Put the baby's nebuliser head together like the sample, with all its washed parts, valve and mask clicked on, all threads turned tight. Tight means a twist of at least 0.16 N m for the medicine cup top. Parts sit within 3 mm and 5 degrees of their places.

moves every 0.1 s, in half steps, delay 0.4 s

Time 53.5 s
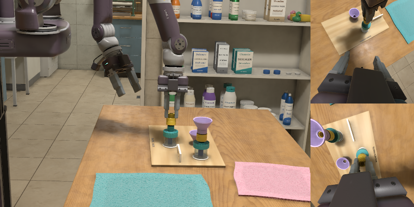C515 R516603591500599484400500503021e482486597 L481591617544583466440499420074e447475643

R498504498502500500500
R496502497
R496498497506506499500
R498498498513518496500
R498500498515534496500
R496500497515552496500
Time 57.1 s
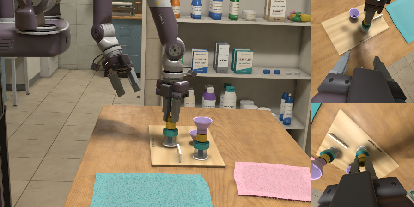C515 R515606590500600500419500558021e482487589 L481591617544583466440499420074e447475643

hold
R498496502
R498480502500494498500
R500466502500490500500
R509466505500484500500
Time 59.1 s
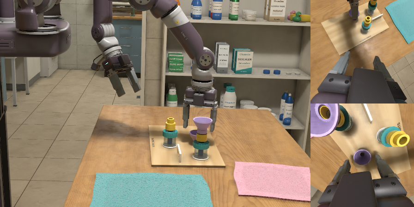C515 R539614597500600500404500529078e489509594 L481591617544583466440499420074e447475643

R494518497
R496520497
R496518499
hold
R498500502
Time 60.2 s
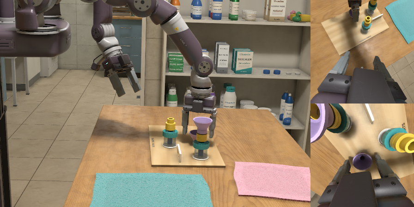C515 R538619596500600500404500529078e489513593 L481591617544583466440499420074e447475643

R498478502498500500500
R496456499496500499490
R492430499494500501500
R488410498493500503500
R478402497491500505500
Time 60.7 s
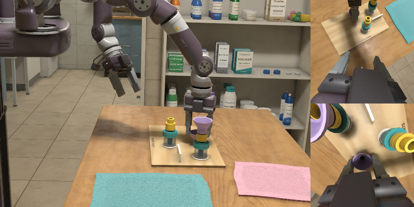C515 R539618596500600500404500529056e489511594 L481591617544583466440499420074e447475643

R468404495491500505500
R456428494491500505500
R447452492491500505500
R435478491492500503500
R425496487492500503500
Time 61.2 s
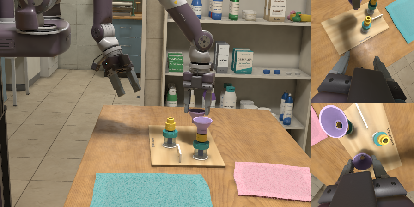C515 R535596595499600493404501529056e485490595 L481591617544583466440499420074e447475643

R437508491493500503500
R458514494495500503500
R476522499
R492524501
R498514502
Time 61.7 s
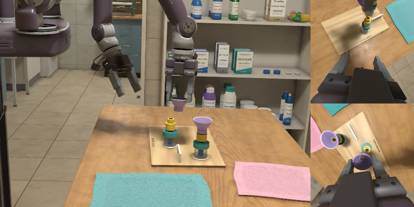C515 R519591592497599486404501529056e479478596 L481591617544583466440499420074e447475643

R498502502
hold
hold
hold
hold
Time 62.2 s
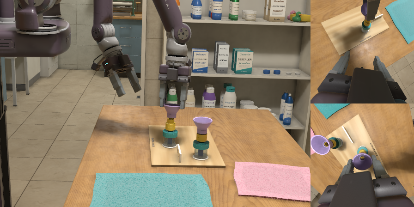C515 R516595591496599485404500529056e480481596 L481591617544583466440499420074e447475643

R498502502
R496504501
R496502499
R496500497504502499500
R497498495509512495500
R497498495513526494500
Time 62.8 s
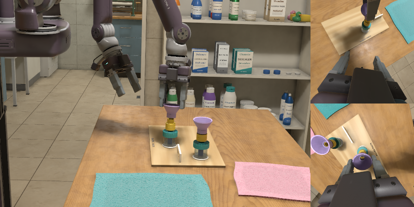C515 R516596591496599485404500529056e480481596 L481591617544583466440499420074e447475643

R496500497513542492500
R494500499513556492500
R496502499511564494500
R498502500507560497500
R498500502502536498500
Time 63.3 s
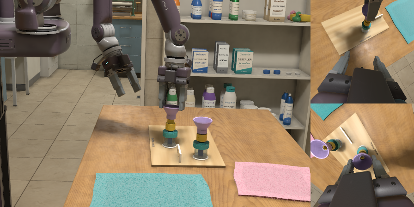C515 R516596590498600493409501542056e480480592 L481591617544583466440499420074e447475643

hold
hold
R498498502
hold
R498504502
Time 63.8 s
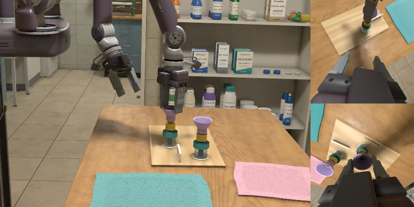C515 R515597590500600500437500578056e479480590 L481591617544583466440499420074e447475643

R498508502
R498512502
R498514502
R496516501
R496520501
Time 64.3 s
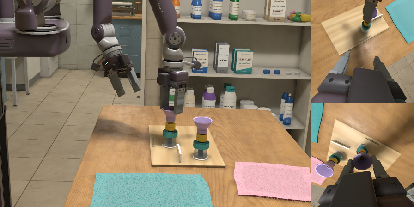C515 R515598590500600500437500577056e480481590 L481591617544583466440499420074e447475643

R496522501
R498522502
R496522499
R494520501
R494512501
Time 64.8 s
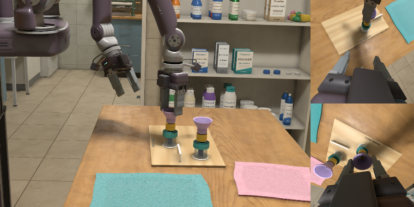C515 R515599590501600500437501577056e480482590 L481591617544583466440499420074e447475643

R494504501
R494496501
R494488501
R496486501
hold
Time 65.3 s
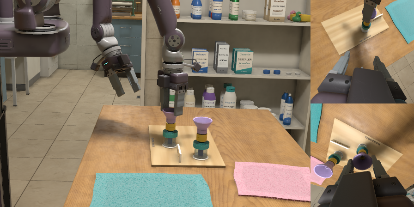C515 R516599590501600500437501577056e480482590 L481591617544583466440499420074e447475643

hold
R498498502
hold
R498504502
R498508502500500500517
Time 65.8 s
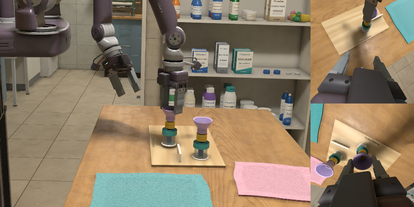C515 R515598590500600500436500577056e479480590 L481591617544583466440499420074e447475643

hold
hold
hold
R498496502500500500521
R498480502
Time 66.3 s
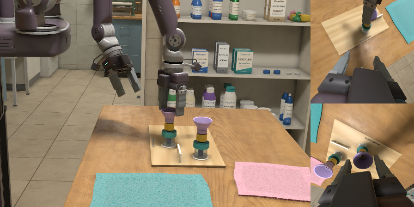C515 R515599590500600500436500577073e480481590 L481591617544583466440499420074e447475643

R496458501
R492438501
R484428500
R466430497
R451444493
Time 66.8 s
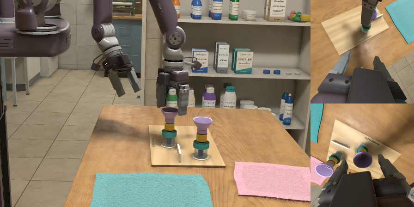C515 R515595590500600500436500577094e478478590 L481591617544583466440499420074e447475643

R452462493
R462476497
R478488499
hold
hold
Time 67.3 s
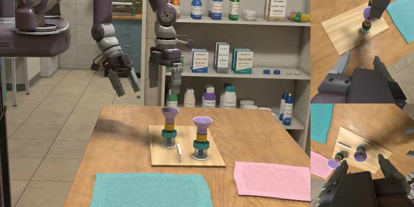C515 R507579588501600500436500577094e469463589 L481591617544583466440499420074e447475643

hold
hold
hold
hold
hold
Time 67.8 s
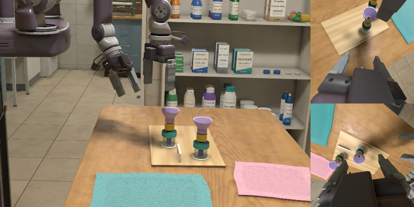C515 R504578588500600500436500577094e467461588 L481591617544583466440499420074e447475643

hold
hold
hold
hold
hold
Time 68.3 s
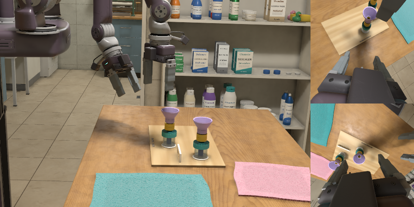C515 R504578588500600500436500577094e467461589 L481591617544583466440499420074e447475643

hold
hold
hold
hold
hold
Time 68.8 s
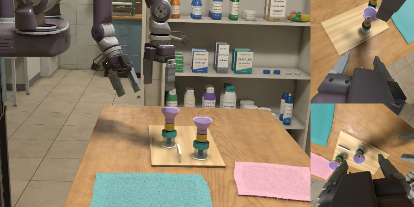C515 R504578588500600500436500577094e467461589 L481591617544583466440499420074e447475643

done
